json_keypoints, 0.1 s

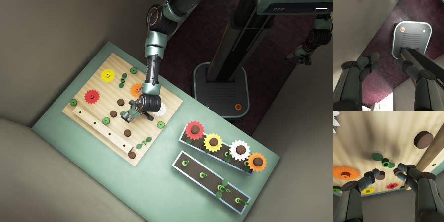R 335 -610 61, -10 -46 -88, 84 -51 17, 40, tips 0 -29 146, 12 29 147, -12 28 146. L 55 254 -12, 0 3 -100, 1 -100 -3, 39, tips 0 29 145, 12 -28 147, -12 -28 147. Base. Camera 628 -448 1168, -25 1 -97, 2 100 1
{"right": {"points": [346.8, -554.7, 167.1, 309.6, -594.9, 56.1, 360.5, -625.6, 66.5], "thumb": [0.0, -29.2, 145.8], "index": [11.5, 28.6, 146.6], "middle": [-11.5, 27.9, 146.3]}, "left": {"points": [54.2, 250.2, 107.9, 54.9, 223.9, -12.9, 54.3, 283.3, -11.2], "thumb": [0.0, 28.8, 145.4], "index": [11.5, -27.8, 146.7], "middle": [-11.5, -27.8, 146.7]}, "base": [0.0, 0.0, 0.000]}

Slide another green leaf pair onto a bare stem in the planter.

{"right": {"points": [343.4, -556.8, 158.8, 305.5, -596.4, 47.9, 355.9, -627.1, 57.8], "thumb": [0.0, -29.1, 145.9], "index": [11.5, 29.1, 146.6], "middle": [-11.5, 27.3, 146.4]}, "left": {"points": [54.3, 250.3, 107.8, 54.9, 223.9, -13.0, 54.2, 283.6, -11.3], "thumb": [0.0, 29.4, 146.1], "index": [11.5, -28.0, 147.0], "middle": [-11.5, -28.0, 147.0]}}
